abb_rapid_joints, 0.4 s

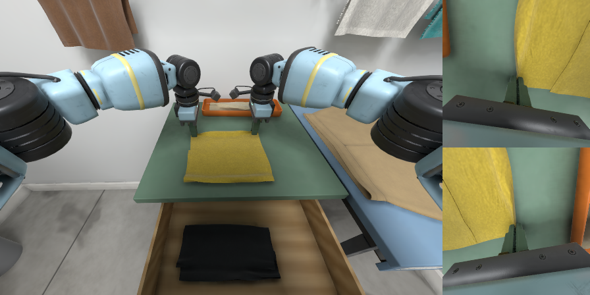R joints 135 13 -101 55 103 -87 -50, 669 -123 814, -1 1 -100, 100 1 -1, 2. L joints 135 13 -101 59 101 -86 -44, 657 97 814, 2 -1 -100, -100 0 -2, 2. Torso joints 252. Base. Head 0 45. Camera 240 0 1155, 71 0 -71, 0 -100 0
T_ROB_R: MoveAbsJ [134.7,13.3,-101.4,54.5,102.8,-87.1,-50.5], vmax, fine, tool0;
T_ROB_R: g_MoveTo 2.4;
T_ROB_L: MoveAbsJ [135.0,12.9,-100.7,59.5,101.4,-85.7,-44.3], vmax, fine, tool0;
T_ROB_L: g_MoveTo 2.3;
Set_torso [252.1];
Set_base [0.0,0.0,0.0];
Set_head [-0.1,45.0];

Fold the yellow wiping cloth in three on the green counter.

T_ROB_R: MoveAbsJ [134.6,14.1,-101.5,56.4,102.5,-86.5,-49.5], vmax, fine, tool0;
T_ROB_R: g_MoveTo 2.2;
T_ROB_L: MoveAbsJ [134.7,13.3,-100.7,60.1,101.6,-85.6,-44.0], vmax, fine, tool0;
T_ROB_L: g_MoveTo 1.1;
Set_base [0.1,0.0,0.0];
Set_head [-0.2,44.9];
